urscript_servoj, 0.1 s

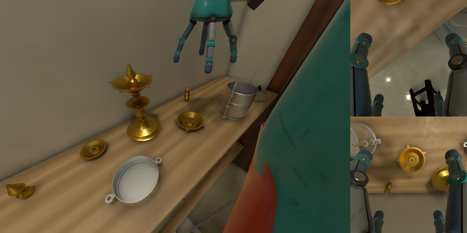R joints 55 96 -56 138 94 -81 19, 295 -357 237, -1 -1 -100, 79 61 -2, 126, tips 0 -72 123, 73 0 123, 0 72 123, -73 0 123. L joints 20 98 -38 142 -99 71 -35, 251 382 168, -1 0 -100, 0 -100 0, 126, tips 0 73 123, 73 0 123, 0 -73 123, -73 0 123. Torso joints 500. Base. Head -48 41. Camera 132 -63 322, 50 -56 -66, -74 -67 0
servoj([0.9566, 1.6681, -0.9734, 2.4127, 1.6441, -1.4078, 0.3370]) # right
rq_move(0) # right
set_thumb([0.000, -0.072, 0.123]) # right
set_index([0.073, 0.000, 0.123]) # right
set_middle([0.000, 0.072, 0.123]) # right
set_ring([-0.073, 0.000, 0.123]) # right
servoj([0.3563, 1.7179, -0.6650, 2.4800, -1.7308, 1.2461, -0.6074]) # left
rq_move(0) # left
set_thumb([0.000, 0.073, 0.123]) # left
set_index([0.073, 0.000, 0.123]) # left
set_middle([0.000, -0.073, 0.123]) # left
set_ring([-0.073, 0.000, 0.123]) # left
set_torso([0.500])
set_base([0.000, 0.000, 0.0000])
set_head([-0.8377, 0.7154])

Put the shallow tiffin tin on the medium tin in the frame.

servoj([1.0806, 1.4654, -1.0291, 2.4122, 1.6163, -1.4975, 0.5255]) # right
set_index([0.073, 0.000, 0.124]) # right
set_middle([0.000, 0.073, 0.123]) # right
servoj([0.3548, 1.7157, -0.6668, 2.4784, -1.7336, 1.2458, -0.6079]) # left
set_torso([0.501])
